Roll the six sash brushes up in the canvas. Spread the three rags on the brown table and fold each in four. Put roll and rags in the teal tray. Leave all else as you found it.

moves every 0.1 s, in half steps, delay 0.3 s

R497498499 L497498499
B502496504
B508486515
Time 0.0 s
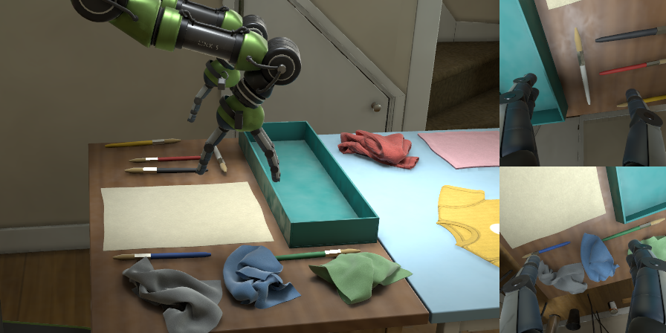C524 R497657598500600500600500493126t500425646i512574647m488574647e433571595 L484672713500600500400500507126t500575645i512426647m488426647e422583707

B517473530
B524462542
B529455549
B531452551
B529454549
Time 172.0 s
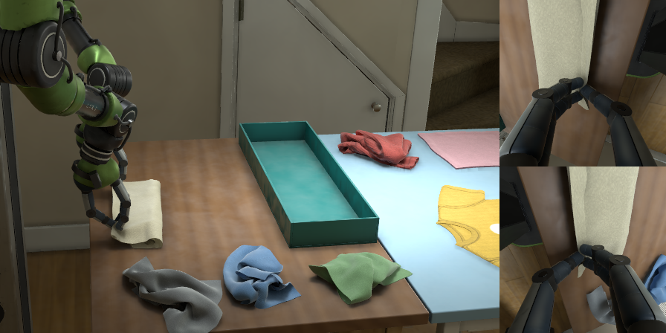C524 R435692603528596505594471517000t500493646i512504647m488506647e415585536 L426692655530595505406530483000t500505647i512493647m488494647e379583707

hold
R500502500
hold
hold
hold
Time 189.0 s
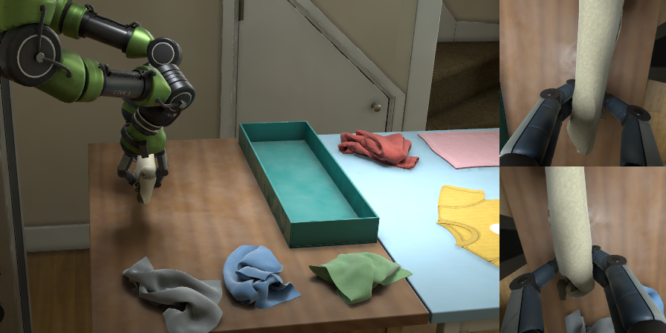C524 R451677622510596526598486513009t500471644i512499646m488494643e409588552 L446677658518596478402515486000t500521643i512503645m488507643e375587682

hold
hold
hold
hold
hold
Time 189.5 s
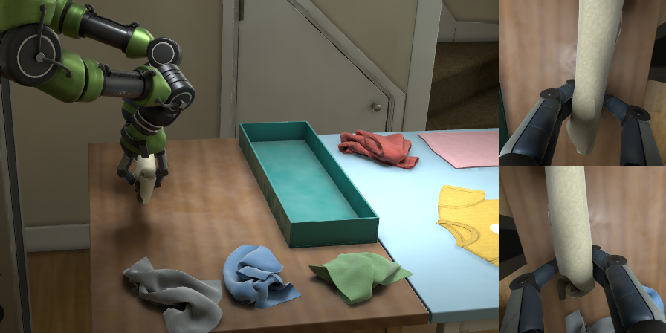C524 R451677622510596526598486513009t500471644i512499646m488494643e409588552 L446677658518596478402515486000t500521643i512503645m488507643e375587682

hold
hold
hold
hold
hold
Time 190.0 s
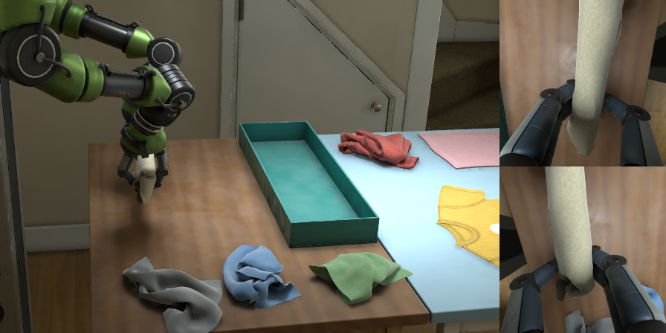C524 R451677622510596526598486513009t500471644i512499646m488494643e409588552 L446677658518596478402515486000t500521643i512503645m488507643e375587682

Rt500505499
hold
hold
hold
hold
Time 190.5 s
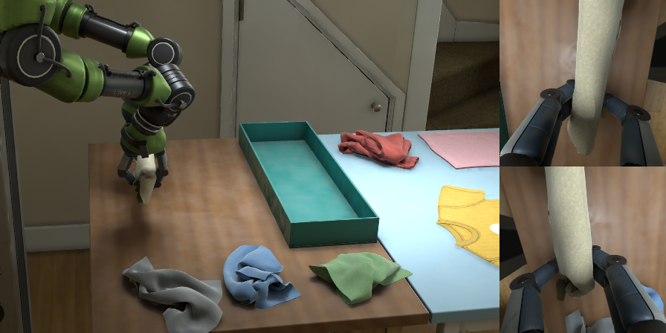C524 R451677622510596526598486513009t500471644i512499646m488494643e409588552 L446677658518596478402515486000t500521643i512504645m488507643e375587682

hold
hold
hold
hold
hold
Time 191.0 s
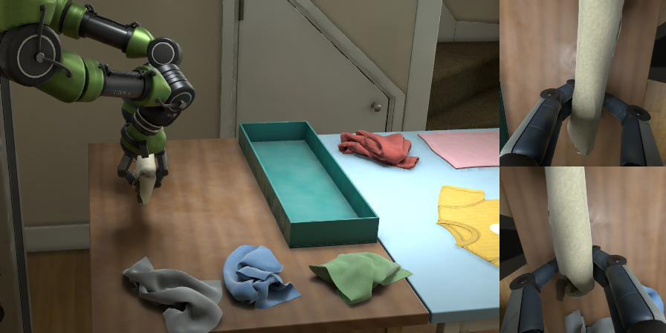C524 R451677622510596526598486513009t500471644i512499646m488494643e409588552 L446677658518596478402515486000t500521643i512504645m488507643e375587682

hold
Rt500504499
hold
Rt500505499
hold
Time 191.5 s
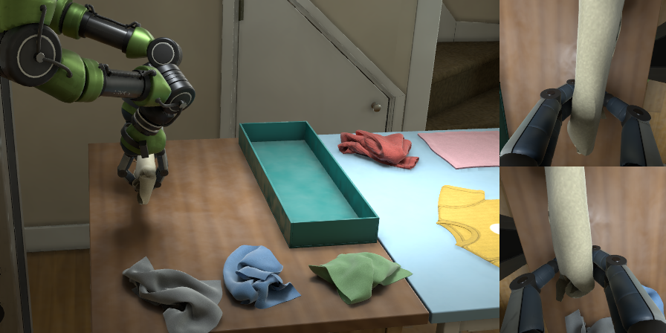C524 R451677622510596526598486513009t500471644i512499646m488494643e409588552 L446677658518596478402515486000t500521643i512504645m488507643e375587682

hold
hold
hold
hold
hold
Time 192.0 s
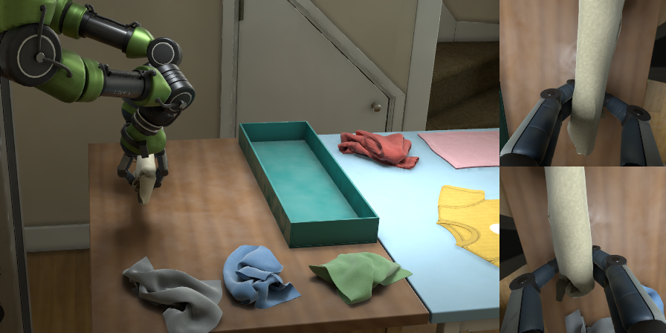C524 R452677622510596526598486513009t500471644i512499646m488494643e409588552 L446677658518596478402515486000t500521643i512504645m488507643e375587682

hold
hold
hold
hold
hold
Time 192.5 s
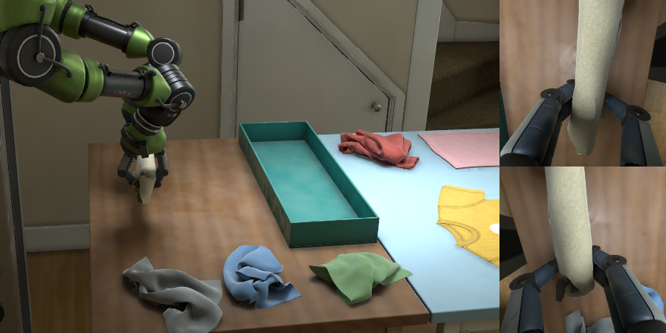C524 R451677622510596526598486513009t500471644i512499646m488494643e409588552 L446677658518596478402515486000t500521643i512504645m488507643e375587682

hold
hold
hold
hold
hold
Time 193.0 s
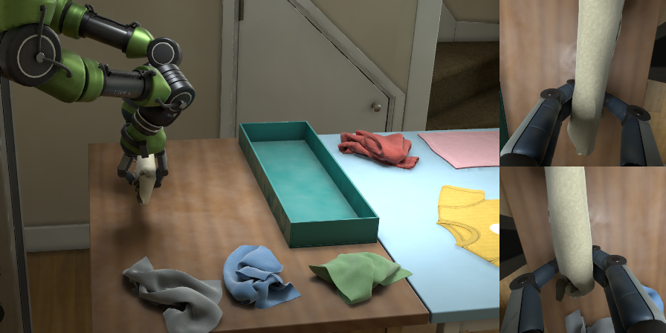C524 R452677622510596526598486513008t500471644i512499646m488494643e409588552 L446677658518596478402515486000t500521643i512504645m488507643e375587682

Rt500504499
hold
Rm500498500
Rt500503500i500494497m500499500
hold
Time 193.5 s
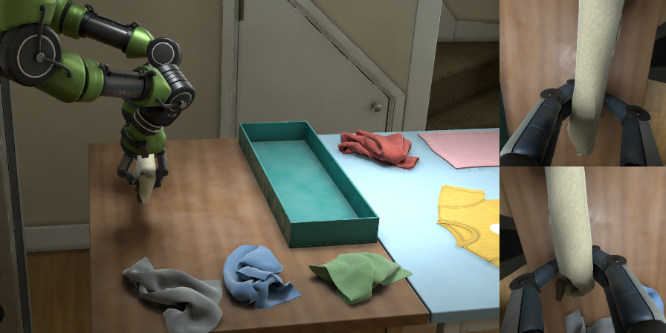C524 R452677622510596526598486513008t500471644i512499646m488494643e409588552 L446677658518596478402515486000t500521643i512504645m488507643e375587682

Rt500505499i500493496m500498499
hold
hold
hold
hold
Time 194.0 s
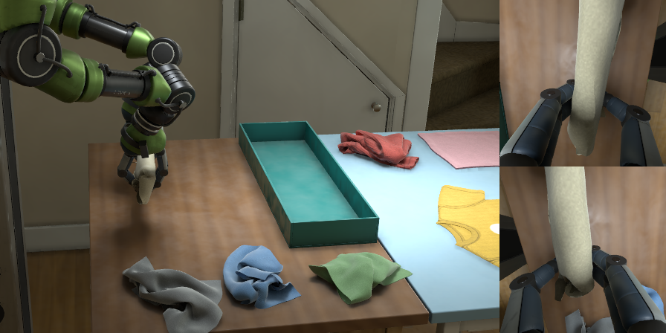C524 R452677622510596526598486513008t500471644i512498646m488494644e409588552 L446677658518596478402515486000t500521643i512504645m488507643e375587682

Rt500503500i500495498m500499500
Ri500494497m500498499
Rt500505499i500493497
hold
hold
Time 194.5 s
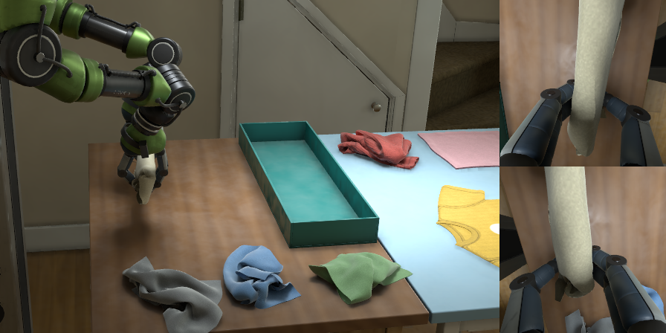C524 R452677622510596526598486513009t500471644i512499646m488495644e409588552 L446677658518596478402515486000t500521643i512504645m488507643e375587682

hold
Rt500504499i500494497
hold
Rt500502500i500495498m500499500
Rt500501500i500496498m500501500
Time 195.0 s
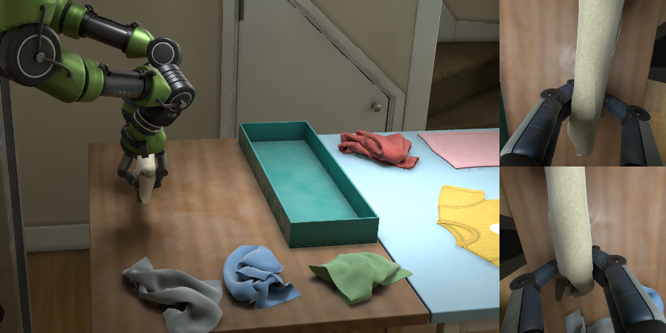C524 R451677622510596526598486513008t500471644i512498646m488494644e409588552 L446677658518596478402515486000t500521643i512504645m488507643e375587682

hold
Rt500502500m500499500
Rt500503499i500495497m500498499
Rt500504499i500494497
Rt500505499m500497499
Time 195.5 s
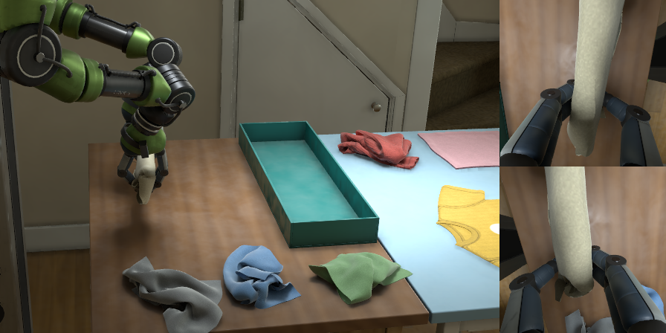C524 R451677622510596526598486513010t500470644i512498646m488495644e409588552 L446677658518596478402515486000t500521643i512504645m488507643e375587682

Rt500505499i500494497m500497499
hold
hold
Rt500504500m500499499
Rt500501500i500496498m500501500
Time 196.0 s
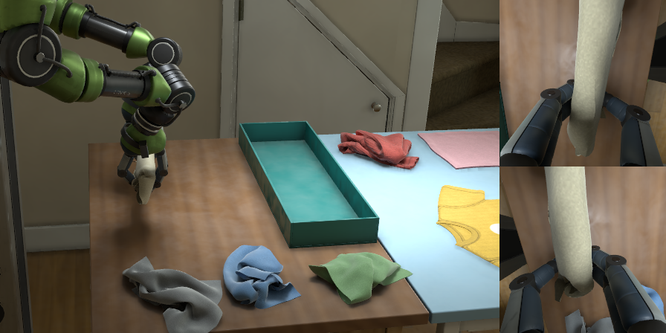C524 R451677622510596526598486513008t500471644i512498646m488494644e409588552 L446677658518596478402515486000t500521643i512504645m488507643e375587682

hold
Rt500502500
Rt500504499i500495497m500498499
Rt500505499
Rt500506499i500494497m500497499
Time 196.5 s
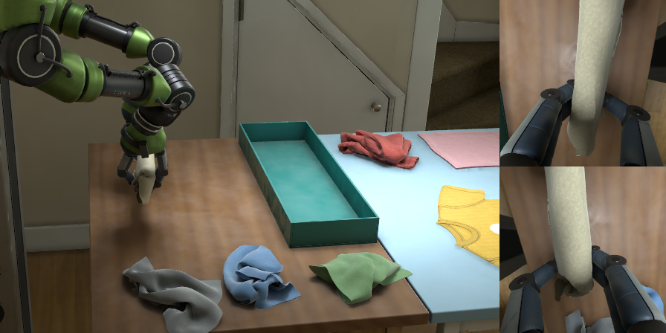C524 R451677622510596526598486513010t500470644i512498646m488495644e409588552 L446677658518596478402515486000t500521643i512504645m488507643e375587682

R500498509 L500498509
R503498521 L502498520
R505498541 L505498538
R506498556501500497500 L508498555501498497500
R508498567t500504499 L510498566
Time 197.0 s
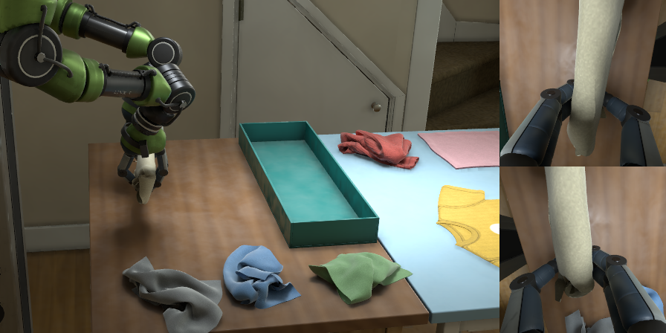C524 R452677624510596526598486513008t500471644i512498646m488494644e410588552 L447677659518596478402515487000t500521643i512504645m488507643e375587681

R510498570501500497500 L508498571503500496500
R511498572501500497500 L509498573
R508498571 L509498573503500496500
R508498571501500497500m500498498 L508498571501500497500
R508498571501500497500 L508500571501500497500
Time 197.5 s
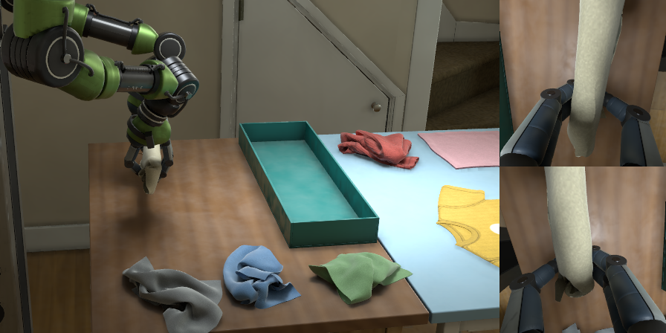C524 R454677636512596526598484513008t500471644i512498646m488494644e416590557 L448676671520596478402517486000t500521643i512504645m488507643e376587674

R508500571503500496500 L508500571503502496500
R508500571 L508502571
R507502570503500496500 L508502571503500496500
R507502570t500503500i500495498m500499500 L508504571503500496500
R507504570502500495500t500501500i500496498m500500501 L505506570502500495500
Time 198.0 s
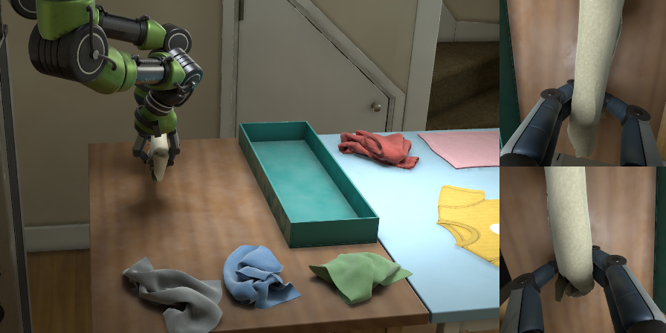C524 R456677654515595527597481513008t500471644i512498646m488494643e426591570 L451677689523595478403520487000t500521643i512504645m488507643e384588668

R505506570 L505506570
R504510569502502495500 L505508570503500496500
R503512570502502495500t500503500i500495498m500499499 L505512570502502495500
R501518566502502495500t500504499i500494497m500498498 L502518568503502494500
R498524561501500493500t500505499m500497498 L496526562503500494500
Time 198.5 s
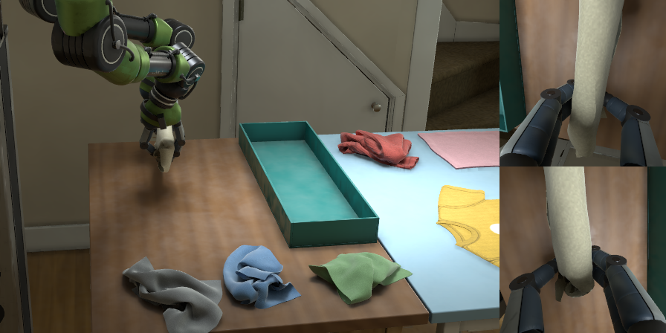C524 R458678670518595527597478512009t500470644i512498646m488495645e432590584 L453678705526594478404523487000t500521643i512504645m488507643e393590669

R494528547501500493500i500493497 L493530548502500495500
R489530529502500495500t500505499 L492530530502500495500
R488526511 L491524512
R489518501 L489518501
R489514497 L488516495
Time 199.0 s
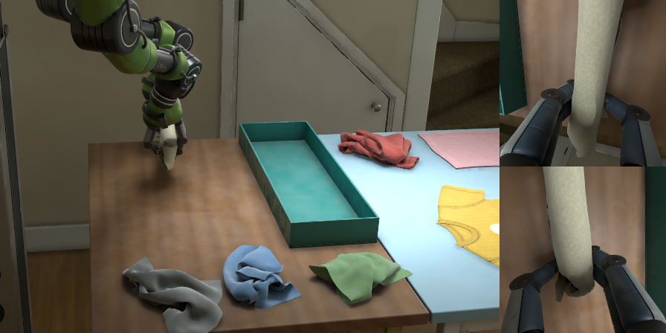C524 R458684683523593527596473511008t500471644i512498646m488494644e436587598 L453684718530593479405528488000t500521643i512504645m488507643e400591673

R485518494 L485518494
R484520495 L484520495
R481522495 L481522495
R479520496 L479520496
R475518493 L477518492
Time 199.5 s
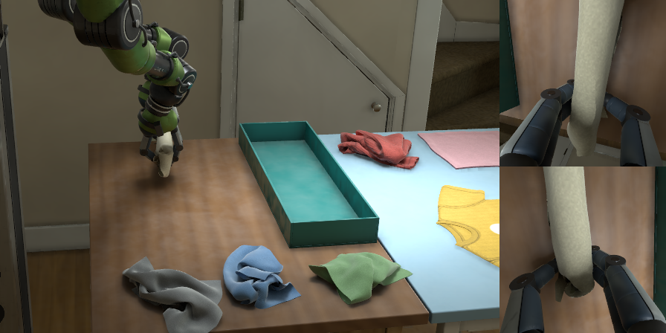C524 R455689683523593528596473511008t500471644i512498646m488494643e436586600 L450689718531593479405529488000t500521643i512504645m488507643e401591673

R475516493 L475516493
R474514491 L474514491
R473512492t500502500i500496498m500500501 L473512492
R471510493t500499501i500498499m500502501 L473510492
R471508493 L471508493
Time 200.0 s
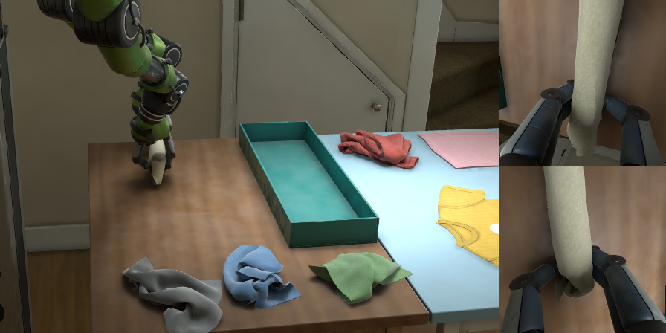C524 R450693682523593528596473511008t500471644i512498646m488494644e435585601 L445693717531593479405529488000t500521643i512504645m488507643e400591672

R470506492 L470506492
R470504492m500501501 L470502492
R470504492 L470502492
R473504492t500502499 L474502491
R477502492 L478502494
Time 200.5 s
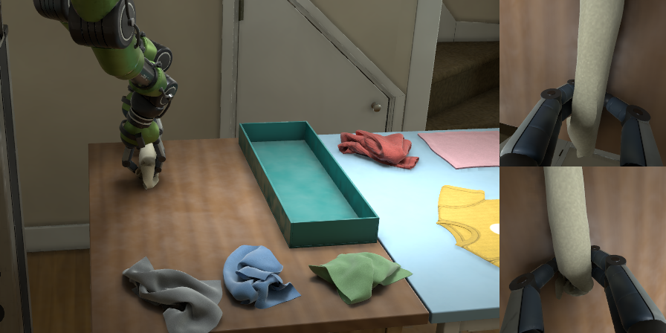C524 R444695681523593528596473511012t500468645i512499646m488495644e432586600 L439695716531593479405529488000t500521643i512505645m488507642e399591669

R485502494 L485500494
hold
R496502497500500500500
hold
hold
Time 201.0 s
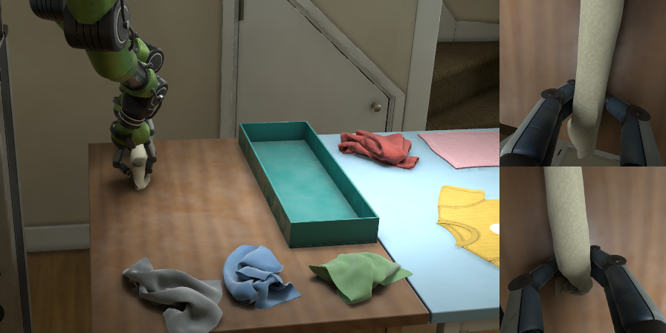C524 R440695680523593528596473511013t500467645i512499647m488495644e431587598 L435695715531593480405529488000t500521643i512505645m488507642e398590667

hold
hold
hold
hold
hold
